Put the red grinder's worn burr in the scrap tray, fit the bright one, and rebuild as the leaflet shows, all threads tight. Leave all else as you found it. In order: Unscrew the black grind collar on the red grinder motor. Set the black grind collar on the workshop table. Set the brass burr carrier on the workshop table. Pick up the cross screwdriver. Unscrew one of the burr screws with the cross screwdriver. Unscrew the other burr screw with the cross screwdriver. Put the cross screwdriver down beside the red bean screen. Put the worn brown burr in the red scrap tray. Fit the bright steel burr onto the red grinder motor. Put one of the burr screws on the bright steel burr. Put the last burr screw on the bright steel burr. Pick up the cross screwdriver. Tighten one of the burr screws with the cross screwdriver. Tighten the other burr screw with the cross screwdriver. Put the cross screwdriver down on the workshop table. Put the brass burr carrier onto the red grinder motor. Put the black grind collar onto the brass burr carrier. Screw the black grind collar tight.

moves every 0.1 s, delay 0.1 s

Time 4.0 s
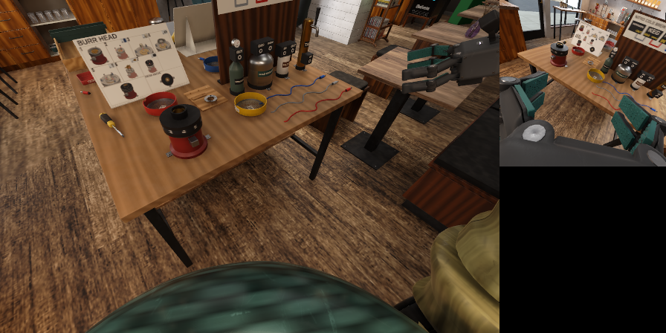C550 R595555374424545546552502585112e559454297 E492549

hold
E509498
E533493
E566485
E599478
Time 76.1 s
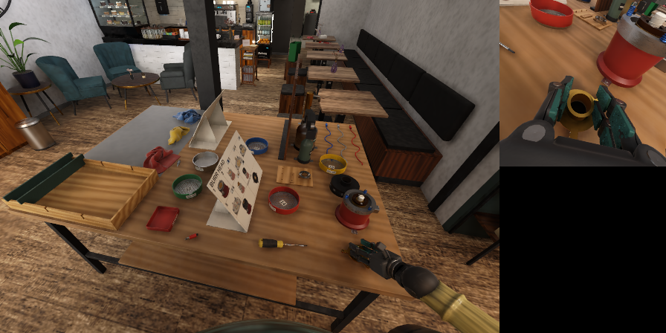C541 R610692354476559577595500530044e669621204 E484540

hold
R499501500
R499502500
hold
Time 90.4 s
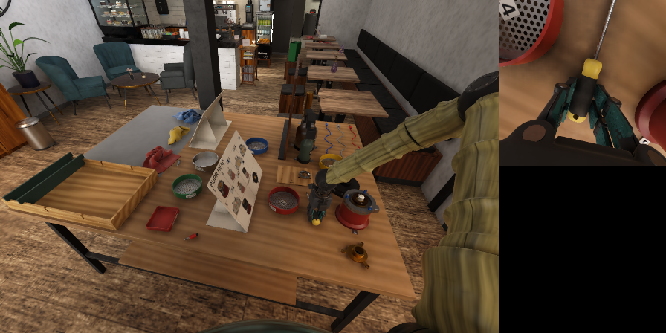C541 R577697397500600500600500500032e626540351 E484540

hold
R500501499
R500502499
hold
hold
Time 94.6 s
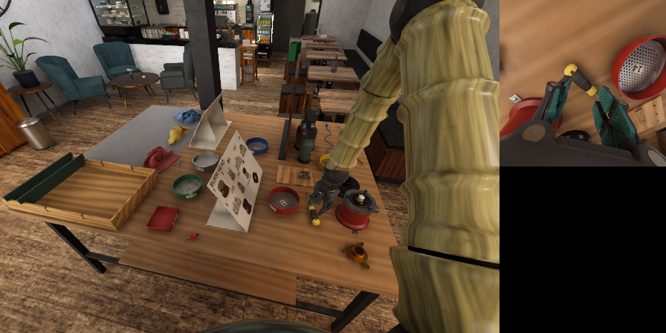C541 R578677396500598518455484588049e576504355 E484540

R500501499507544511500
R500501500507543512500
R499501500508542513500e540508492
R500502499509541514500
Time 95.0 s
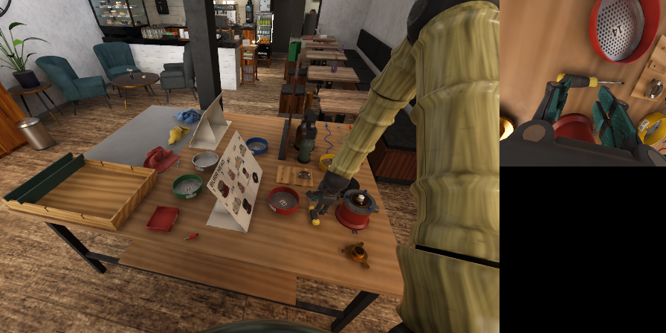C541 R578678396500596527514474595049e585505353 E484540

R500502499510540515500e565520485
R501503499512539517500e567527484
R500504500514538519500e562533485
R499505500517534520500e560540485
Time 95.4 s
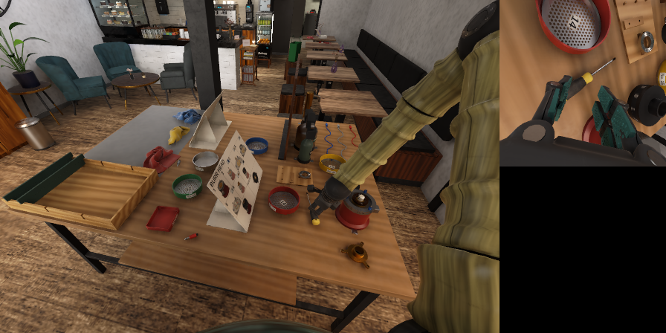C541 R578678396500592540572472564049e610513348 E484540

R499505500520530520500e556546486
R499504499521523518500e554553484
R499504500520515514500
R499504500519509510500
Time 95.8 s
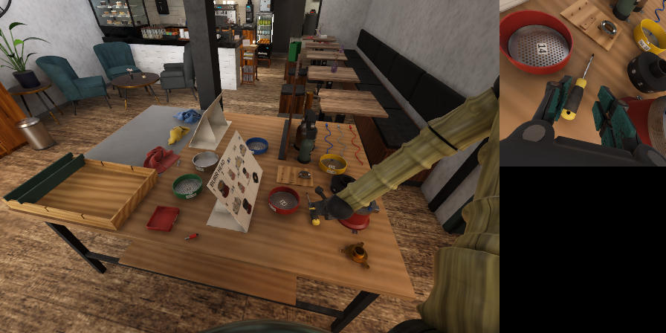C541 R578681396500576564599491511049e633531342 E484540

R499502500517505506500
R499501500514502502500
hold
hold
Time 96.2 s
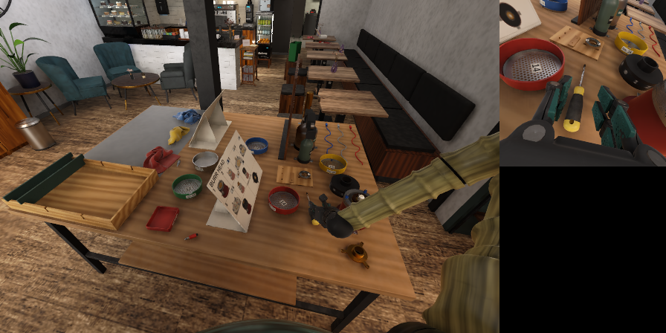C541 R578682396501559581600500499049e647551336 E484540

R499499499501499500500
hold
hold
R499509502500499500504
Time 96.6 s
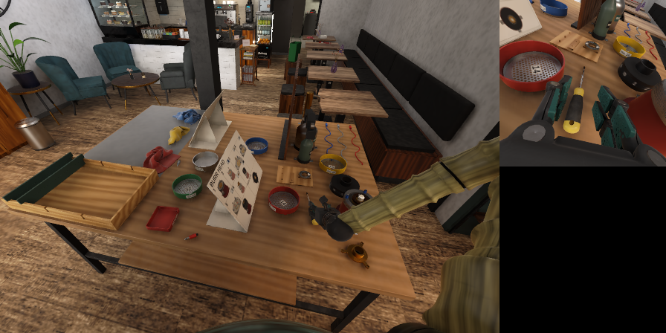C541 R578682396500557582600500500049e648552336 E484540

R499518503e492511511
R499520503
R499518501
R499515499
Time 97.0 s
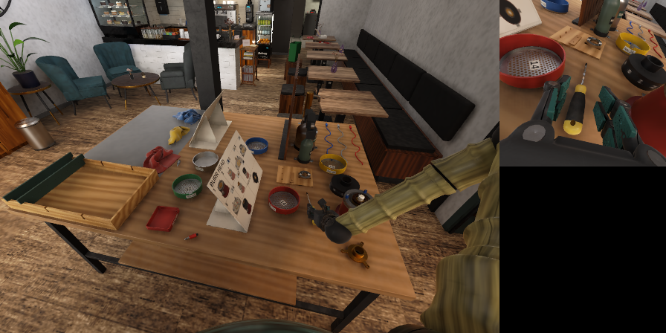C541 R577688397500557582600500500053e645556339 E484540

R499512499
R499509499
R500506500
hold
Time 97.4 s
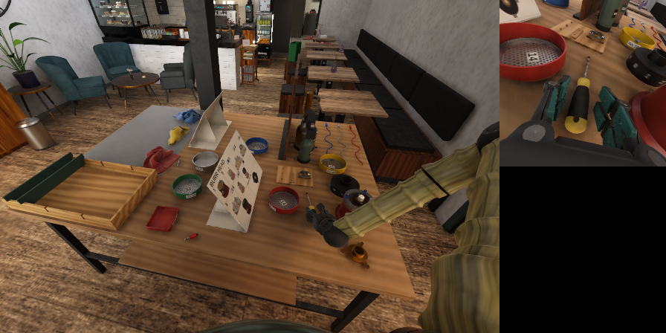C541 R577694397500557582600500500053e643560342 E484540

hold
hold
R499500500500500500460
R499500500500500500460
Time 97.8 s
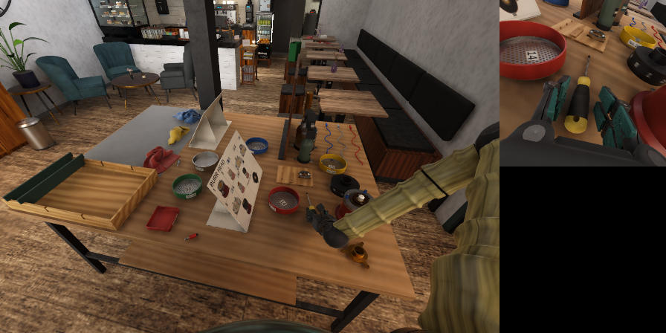C541 R578695397500557582600500501053e643561342 E484540

R499500500500500500460
R500499499500500500464
hold
hold
